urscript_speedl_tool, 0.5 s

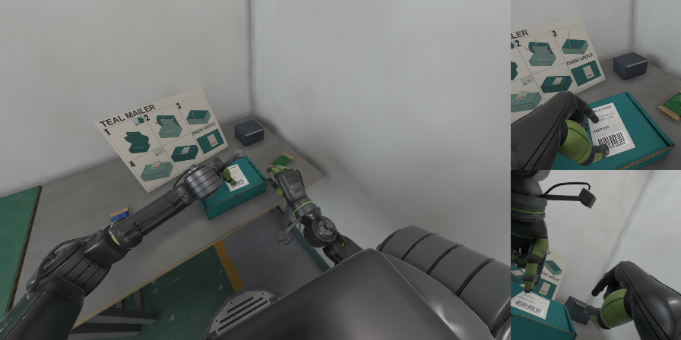R 48 427 368, -44 47 76, -15 -88 46, 7, tips 15 31 125, 15 63 125, 7 43 74, -10 41 65, -22 39 59. L -89 457 392, 36 88 30, 52 7 -85, 24, tips 13 -18 125, 15 -71 125, 6 -43 74, -10 -40 66, -21 -39 59. Base. Camera 576, 0 74 68, 100 0 0

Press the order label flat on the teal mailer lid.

speedl(in_tool([0.002, 0.000, -0.001, 0.00, 0.00, 0.00]), a=5) # right
rq_move(235) # right
set_thumb([0.000, 0.000, 0.000]) # right
set_index([0.000, 0.000, 0.000]) # right
set_middle([0.000, 0.000, 0.000]) # right
set_ring([0.000, 0.000, 0.000]) # right
set_little([0.000, 0.000, 0.000]) # right
speedl(in_tool([-0.108, 0.049, -0.150, -0.01, 0.01, -0.01]), a=5) # left
rq_move(210) # left
set_thumb([0.002, -0.007, 0.000]) # left
set_index([0.000, 0.000, 0.000]) # left
set_middle([0.000, 0.000, 0.000]) # left
set_ring([0.000, 0.000, 0.000]) # left
set_little([0.000, 0.000, 0.000]) # left
set_base([0.000, 0.000, 0.000])
